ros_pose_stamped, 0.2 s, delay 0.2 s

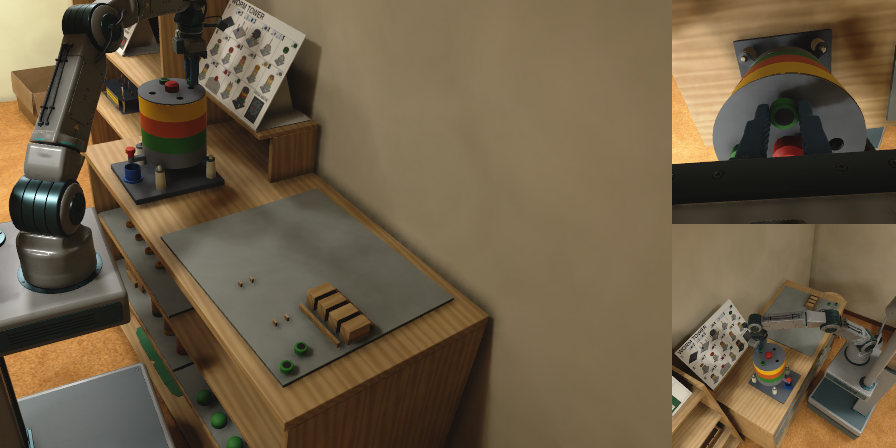R 491 439 300, 0 0 -100, 7 -100 0, 26. Camera 21 -1099 942, 45 69 -57, 87 -48 11
pose: {position: {x: 0.4908, y: 0.4393, z: 0.2996}, orientation: {x: -0.999, y: -0.037, z: 0.000, w: 0.001}}
gripper: {position: 0.0261}

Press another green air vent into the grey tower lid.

pose: {position: {x: 0.4872, y: 0.4388, z: 0.2916}, orientation: {x: -0.999, y: -0.037, z: 0.000, w: 0.001}}
gripper: {position: 0.0141}
